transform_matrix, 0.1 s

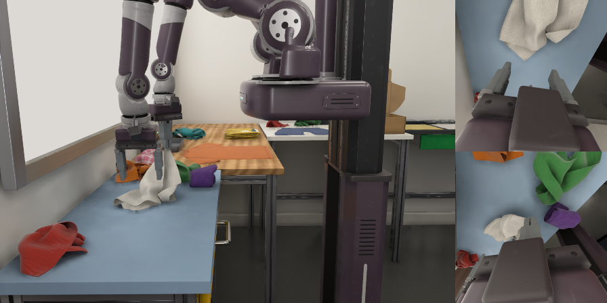R 378 -169 937, -1 0 -100, -77 -64 0, 2. L 404 64 899, 0 -14 -99, -100 0 1, 80. Base. Camera 183 993 1136, 0 -98 -19, -100 0 -1
right matrix: 0.640 -0.768 -0.007 0.378 -0.768 -0.640 0.003 -0.169 -0.006 0.004 -1.000 0.937; gripper: 0.002
left matrix: 0.004 -1.000 -0.005 0.404 -0.990 -0.003 -0.139 0.064 0.139 0.005 -0.990 0.899; gripper: 0.080
base: 0.000 0.000 0.000

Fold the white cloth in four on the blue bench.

right matrix: 0.667 -0.745 -0.008 0.377 -0.745 -0.667 0.003 -0.188 -0.007 0.004 -1.000 0.948; gripper: 0.003
left matrix: 0.005 -1.000 -0.014 0.404 -0.990 -0.003 -0.139 0.056 0.138 0.015 -0.990 0.901
